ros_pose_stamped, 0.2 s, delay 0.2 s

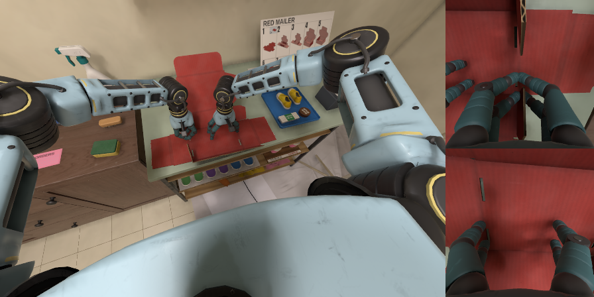R 488 -114 25, 1 0 -100, -5 100 0, 105, tips 19 -61 131, 19 60 132, -19 62 132, -19 -61 132. L 503 47 42, 0 0 -100, 3 100 0, 0, tips 19 3 130, 19 -7 130, -19 -5 131, -19 8 131. Base. Head -17 61. Camera 118 23 571, 45 -17 -87, -30 -95 3
right_pose: {position: {x: 0.4885, y: -0.1136, z: 0.0250}, orientation: {x: -0.024, y: 1.000, z: 0.000, w: 0.003}}
right_gripper: {position: 0.1054}
right_thumb: {thumb_x: 0.0188, thumb_y: -0.0614, thumb_z: 0.1314}
right_index: {index_x: 0.0186, index_y: 0.0602, index_z: 0.1320}
right_middle: {middle_x: -0.0186, middle_y: 0.0619, middle_z: 0.1320}
right_ring: {ring_x: -0.0186, ring_y: -0.0613, ring_z: 0.1319}
left_pose: {position: {x: 0.5033, y: 0.0467, z: 0.0420}, orientation: {x: -0.016, y: -1.000, z: 0.000, w: 0.000}}
left_gripper: {position: 0.0000}
left_thumb: {thumb_x: 0.0186, thumb_y: 0.0026, thumb_z: 0.1299}
left_index: {index_x: 0.0186, index_y: -0.0071, index_z: 0.1304}
left_middle: {middle_x: -0.0186, middle_y: -0.0047, middle_z: 0.1309}
left_ring: {ring_x: -0.0186, ring_y: 0.0080, ring_z: 0.1310}
base: {forward: 0.0000, left: 0.0000, turn_left: 0.000}
head: {pan: -0.305, tilt: 1.071}

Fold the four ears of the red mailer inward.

right_pose: {position: {x: 0.4522, y: -0.1596, z: 0.1094}, orientation: {x: -0.286, y: 0.956, z: 0.015, w: 0.070}}
right_gripper: {position: 0.0688}
right_thumb: {thumb_x: 0.0187, thumb_y: -0.0405, thumb_z: 0.1312}
right_index: {index_x: 0.0186, index_y: 0.0415, index_z: 0.1313}
right_middle: {middle_x: -0.0186, middle_y: 0.0440, middle_z: 0.1316}
right_ring: {ring_x: -0.0186, ring_y: -0.0434, ring_z: 0.1315}
left_pose: {position: {x: 0.4899, y: 0.0467, z: 0.0250}, orientation: {x: -0.016, y: -1.000, z: 0.000, w: 0.001}}
left_thumb: {thumb_x: 0.0186, thumb_y: -0.0119, thumb_z: 0.1215}
left_index: {index_x: 0.0186, index_y: 0.0159, index_z: 0.1169}
left_middle: {middle_x: -0.0186, middle_y: 0.0197, middle_z: 0.1154}
left_ring: {ring_x: -0.0186, ring_y: -0.0165, ring_z: 0.1165}
base: {forward: -0.0001, left: -0.0001, turn_left: 0.000}
head: {pan: -0.302, tilt: 1.069}
